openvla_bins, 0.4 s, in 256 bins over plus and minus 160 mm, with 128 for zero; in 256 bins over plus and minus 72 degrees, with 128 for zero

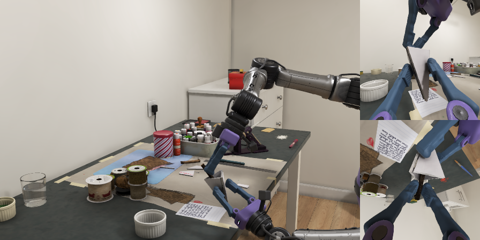R 85 138 1122, -50 87 3, 1 4 -100, 9. L 125 196 1120, -62 -56 55, 78 -36 52, 33. Camera 550, -2 -98 -22

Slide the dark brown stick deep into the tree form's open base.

128 128 128 128 128 128 63 128 128 128 128 128 128 84
